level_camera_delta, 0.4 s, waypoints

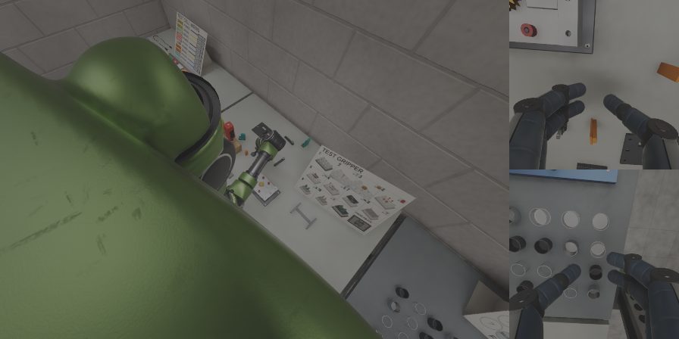R 619 747 -434, -1 100 0, -63 0 -78, 30, tips 0 -24 146, 12 23 146, -12 23 146. L 44 844 484, 1 100 -2, -64 2 77, 20, tips 0 20 145, 12 -18 147, -12 -18 147. Base. Camera 930, 0 90 43, 100 0 0

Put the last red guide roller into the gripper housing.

R500500500500500500501t500500500i500501500m500501500 L498529598502503502501t500500500i500500500m500500500 B500500500
